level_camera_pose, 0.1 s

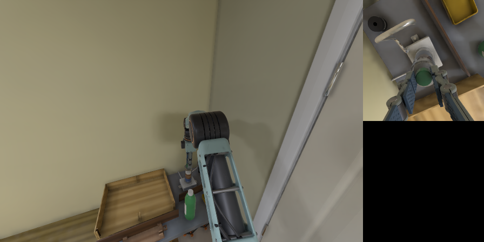R 48 551 617, 0 100 0, 15 0 -99, 27. Base. Camera 741, 0 38 92, 100 0 0
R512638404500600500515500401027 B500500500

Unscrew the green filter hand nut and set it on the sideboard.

R512637404500600500559500419018
